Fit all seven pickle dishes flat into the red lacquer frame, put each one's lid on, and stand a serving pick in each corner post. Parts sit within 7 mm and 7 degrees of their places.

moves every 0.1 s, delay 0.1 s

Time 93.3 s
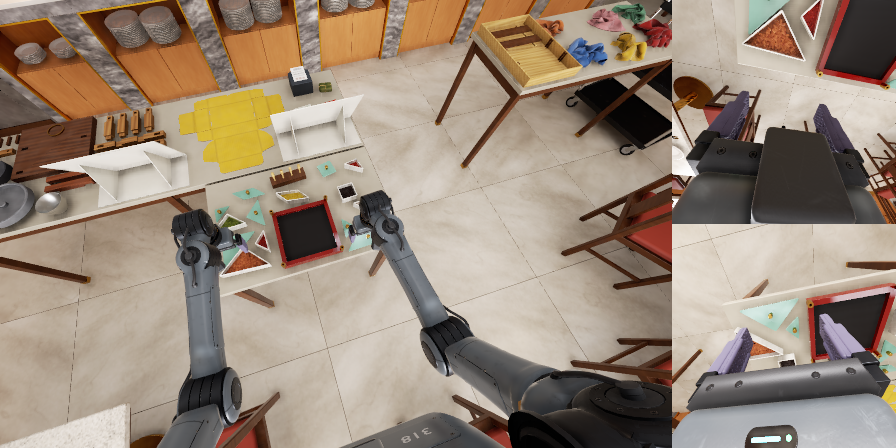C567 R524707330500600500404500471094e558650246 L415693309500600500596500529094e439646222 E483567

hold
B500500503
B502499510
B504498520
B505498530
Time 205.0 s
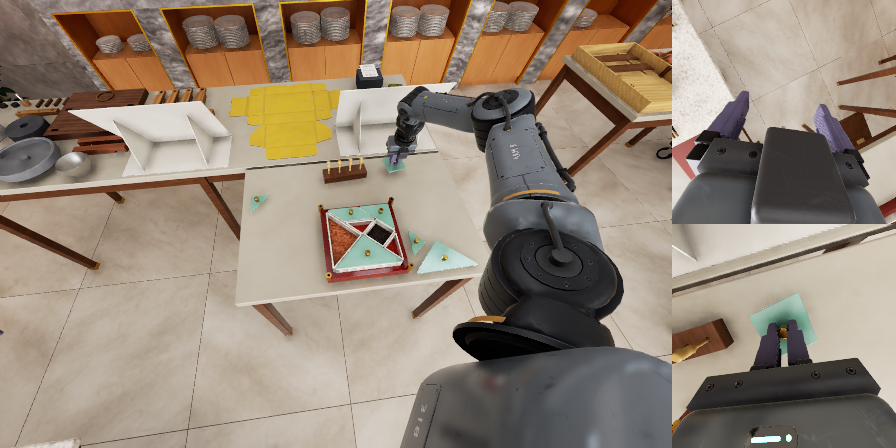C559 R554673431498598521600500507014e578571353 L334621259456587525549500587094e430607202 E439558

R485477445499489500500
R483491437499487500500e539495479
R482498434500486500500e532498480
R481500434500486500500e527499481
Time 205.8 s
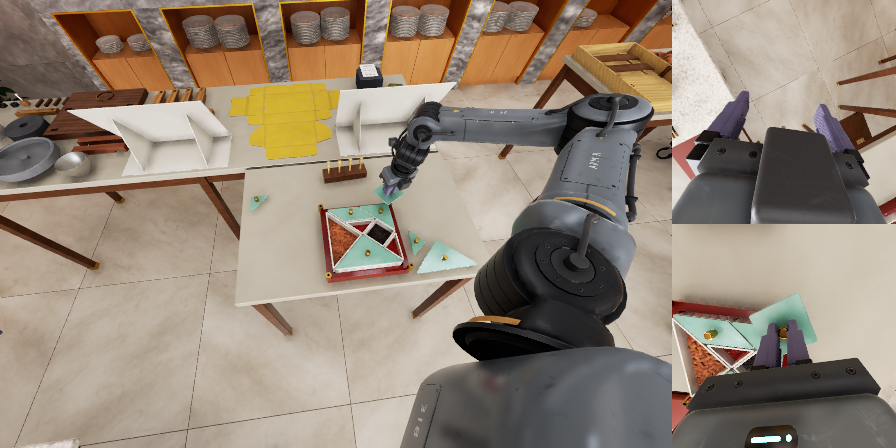C559 R540661381491598520590499543014e607565338 L334620259457587525549500587094e430607202 E439558

R485503442499488500500
R487505454499490500500
R492511473499494500500
R497516489
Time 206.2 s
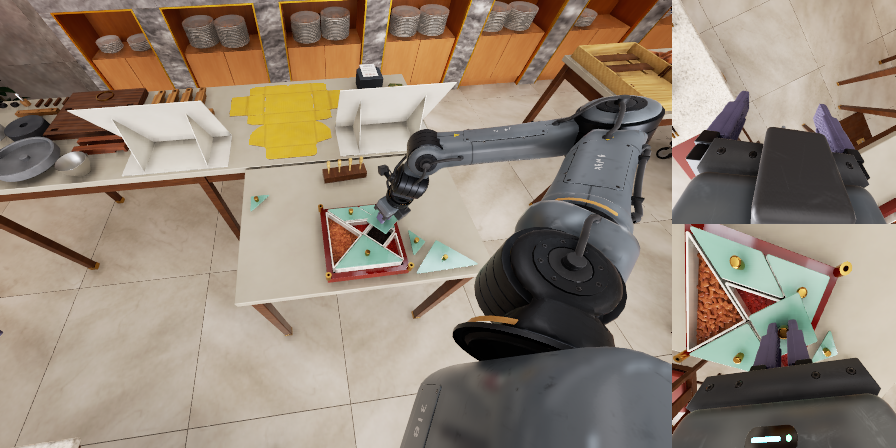C559 R533663356488598517581499559014e609565337 L334621259456587524549500587094e430607202 E439558

R500513498
R501508500
R500504500
hold
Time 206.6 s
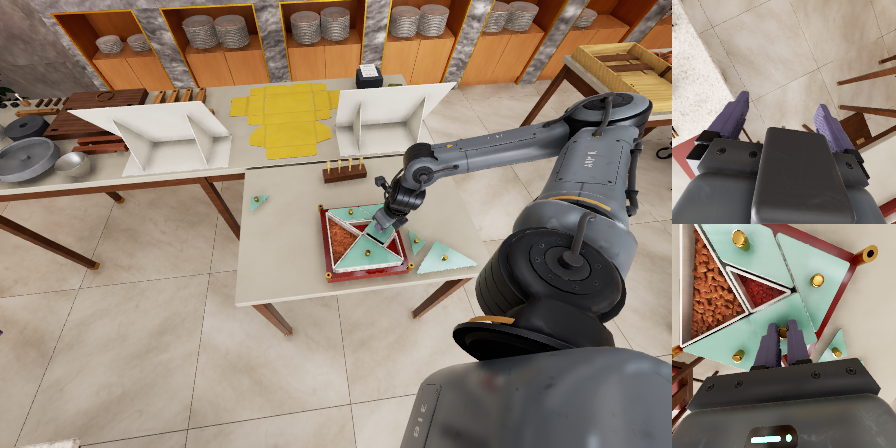C559 R533668353488598516580500560014e607565339 L334620259456587524549500587094e430607202 E439558

hold
R500500500
R500501500
R500503500
R500504500
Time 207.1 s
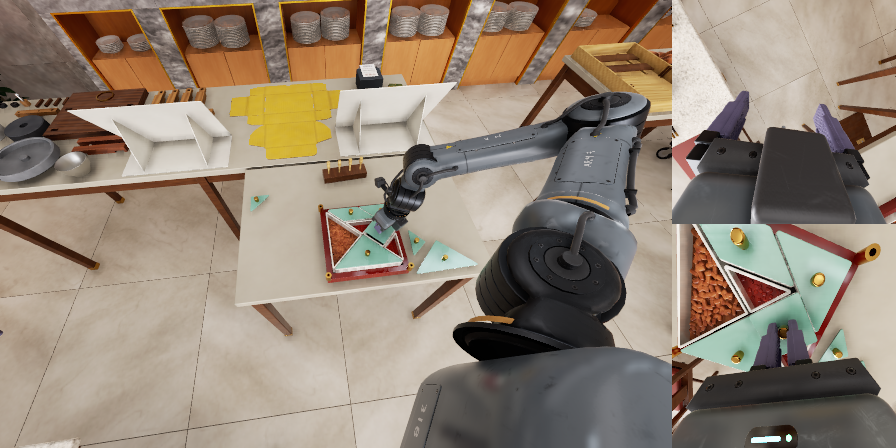C559 R533669353488598516580500560014e606565339 L334620259456587524549500587094e430607202 E439558

R500505500
R500505500
R500505500
R501505500
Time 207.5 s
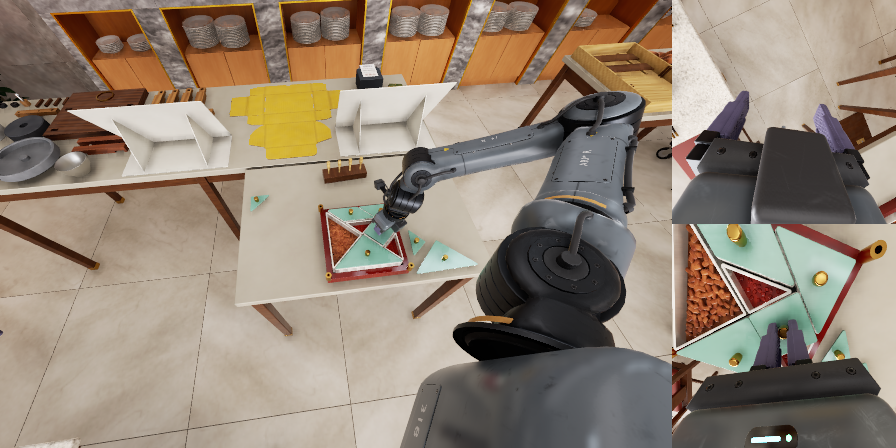C559 R533671353488598516580500560014e605565340 L334620259456587524549500587094e430607202 E439558

R501505500
R500504500
hold
hold
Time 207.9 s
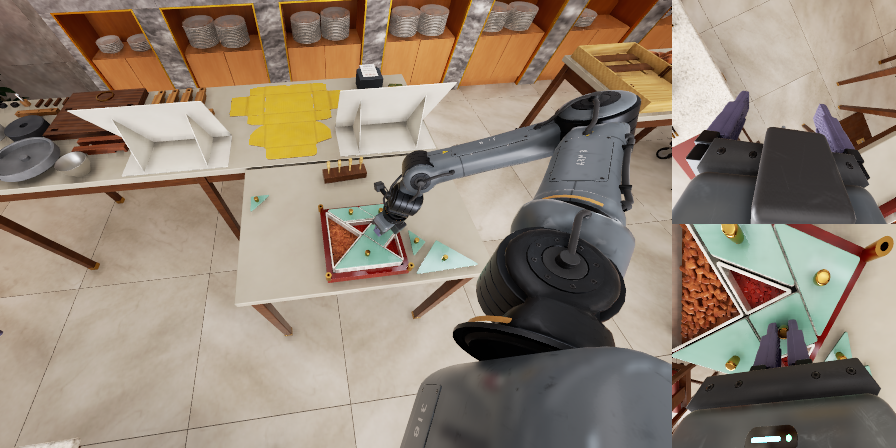C559 R533673353488598516580500560014e605565340 L334620259456587524549500587094e430607202 E439558

R500500500
hold
hold
hold
R500500500500500500512
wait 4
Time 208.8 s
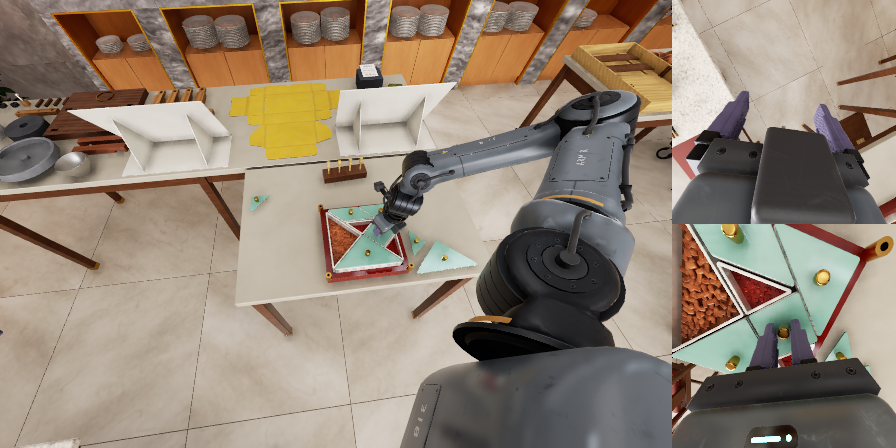C559 R533673353488598516580500560026e605565340 L334620259456587524549500587094e430607202 E439558

hold
R500498500
R500493500
R502489500500499500505
R507486499499495499500
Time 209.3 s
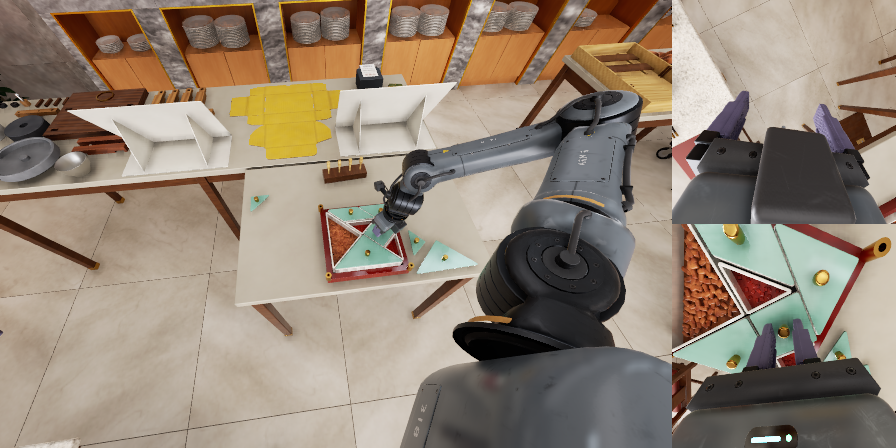C559 R533672353488598516580500560026e605565340 L334620259456587524549500587094e430607202 E439558

R517487498497488497500
R535493496495477495500
R551499495494469493500e526490474
R557500494495465492500e523489474
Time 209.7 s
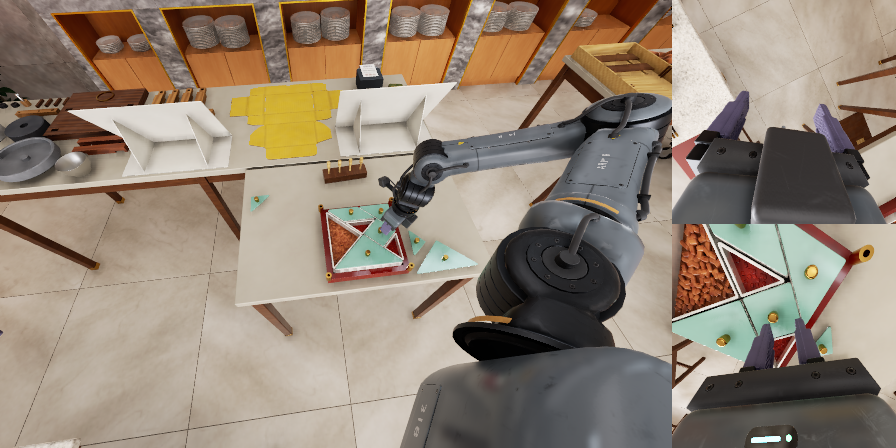C559 R541667352489599510567500575031e612562333 L334620259456587525549500587094e430607202 E439558

R552502494496467492500e516488480
R537508497497476494500e506493491
R521515499498486496500
R509522499
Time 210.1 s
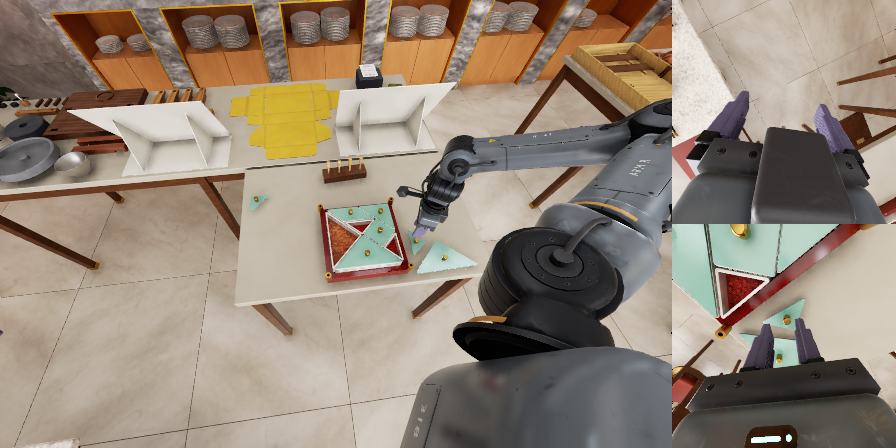C559 R562668350498600501527500596031e620558325 L334621259457587525549500587094e430607202 E439558

R502524500500498499500
R500517500
R499509500
R500504500
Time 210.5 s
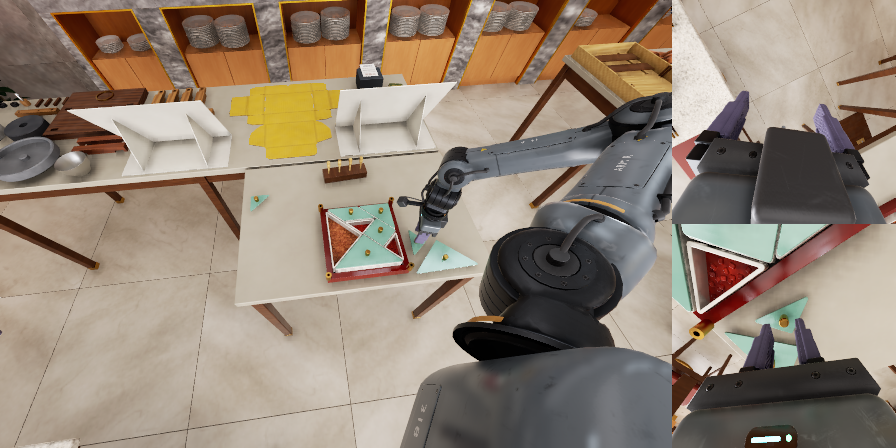C559 R565677350500600500521500598031e617559329 L334620259456587524549500587094e430607202 E439558

hold
hold
R500503500
R500507500
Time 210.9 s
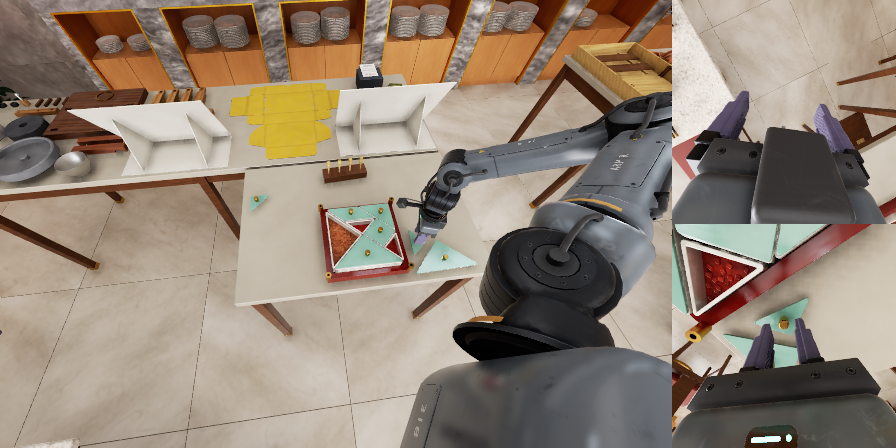C559 R565678350500600500521500598031e616559329 L334620259456587524549500587094e430607202 E439558

R500513500
R500518500500501501468e494507507
R500515500e496508505
R500509500500500500500e496503504
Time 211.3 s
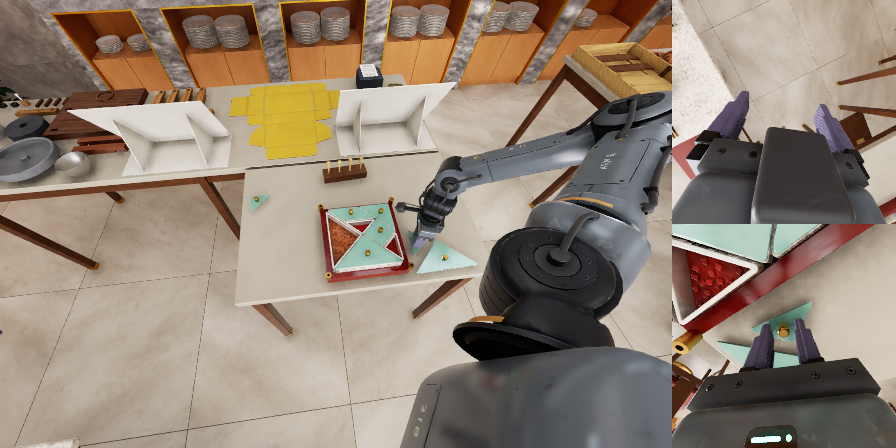C559 R565684350500600500522500598031e614561332 L334620259456587524549500587094e430607202 E439558

R500504500
R500501500
hold
hold
hold
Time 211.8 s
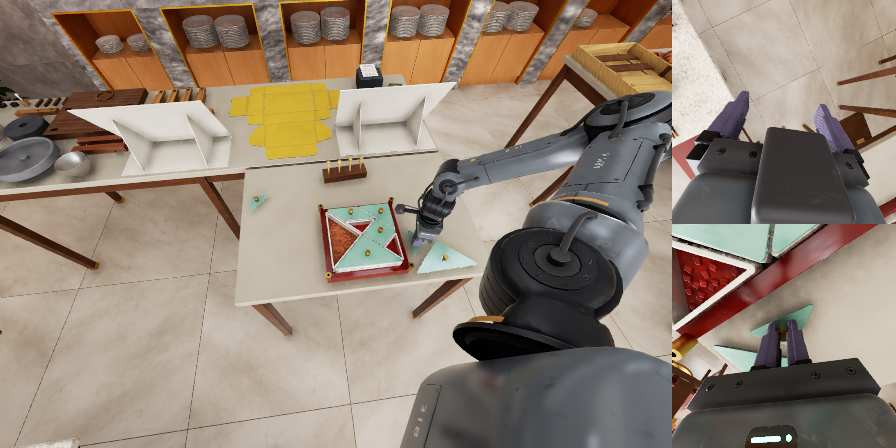C559 R565686350500600500522500598014e613562333 L334620259456587524549500587094e430607202 E439558

hold
R500494500
R500487500
R500474500
R497461501500503500500e516492482
